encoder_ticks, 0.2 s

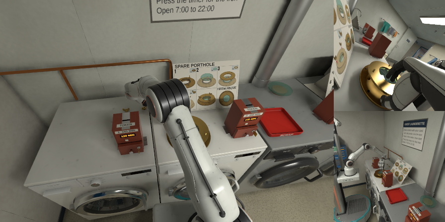R joints -23 49 77 -81 131 105, 572 48 905, -16 -35 -92, -48 -79 38, 60, tips 21 26 177, 34 107 178, 9 107 178, -14 58 94, -30 55 85. Torso joints 519. Base. Head -6 46. Camera 23 150 1587, 69 -7 -72, -10 -99 0
1788,2610,2925,1131,3534,3237,60,21,26,177,34,107,178,9,107,178,-14,58,94,-30,55,85,519,0,0,2048,1982,2570

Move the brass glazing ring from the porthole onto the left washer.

1789,2611,2935,1144,3515,3253,60,21,26,177,34,107,178,9,107,178,-14,58,94,-30,55,84,519,0,0,2048,1983,2570
